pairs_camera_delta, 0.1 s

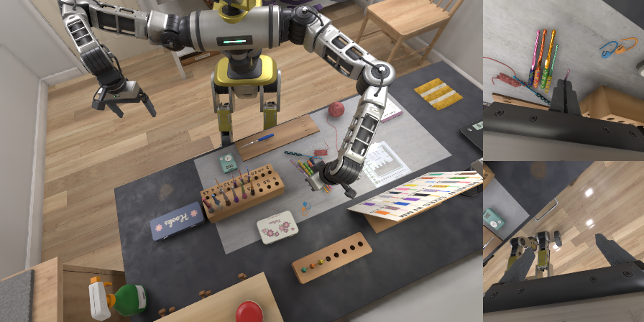R -358 -163 796, 10 48 87, -99 0 12, 110. L 250 64 831, -14 18 97, -83 52 -21, 2. Base. Camera 835, -10 -48 -87

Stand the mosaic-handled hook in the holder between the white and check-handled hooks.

R: position x=+0 y=+0 z=+0 | L: position x=-32 y=-25 z=-26 rotation rx=-10.6 ry=+5.1 rz=+2.7 grip=-2 | base forward=+0 left=+0 turn_left=+0.0
